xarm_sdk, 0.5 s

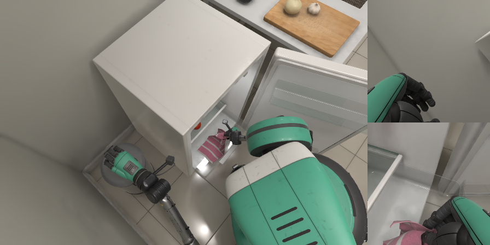R 207 -460 239, 47 -8 -88, -72 -62 -33, 0, tips 17 45 123, 23 55 127, 3 47 125, -13 47 122, -27 49 110. L 691 -209 804, 55 -46 -70, -54 44 -72, 20, tips 15 -29 125, 21 -64 125, 4 -64 125, -12 -65 122, -28 -68 109. Camera 425 42 1637, 2 -40 -92, -100 5 -5
right.set_servo_cartesian([206.8, -459.7, 239.4, -159.7, -20.3, -56.7])
right.set_gripper_position(0)
right.move_thumb(16.6, 45.4, 123.5)
right.move_index(22.7, 55.4, 127.1)
right.move_middle(3.4, 46.9, 124.6)
right.move_ring(-12.6, 46.9, 121.9)
right.move_little(-27.1, 48.7, 109.6)
left.set_servo_cartesian([691.2, -208.9, 804.0, -134.1, -0.3, -129.5])
left.set_gripper_position(174)
left.move_thumb(15.2, -29.5, 124.5)
left.move_index(21.1, -64.0, 125.3)
left.move_middle(4.1, -64.3, 125.3)
left.move_ring(-12.5, -64.9, 121.6)
left.move_little(-28.1, -67.5, 108.8)

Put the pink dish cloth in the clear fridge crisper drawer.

right.set_servo_cartesian([193.0, -507.0, 187.0, -160.7, -14.0, -50.4])
right.move_thumb(21.6, 85.5, 97.4)
right.move_index(17.9, 23.7, 110.9)
right.move_middle(5.6, 35.3, 117.4)
right.move_little(-27.0, 48.7, 109.6)
left.set_servo_cartesian([691.3, -209.2, 803.9, -134.1, -0.3, -129.6])
left.set_gripper_position(180)
left.move_thumb(15.0, -28.8, 124.4)
left.move_index(21.1, -64.2, 125.4)
left.move_middle(4.1, -64.0, 125.8)
left.move_ring(-12.5, -65.0, 121.6)
left.move_little(-28.0, -67.7, 108.8)
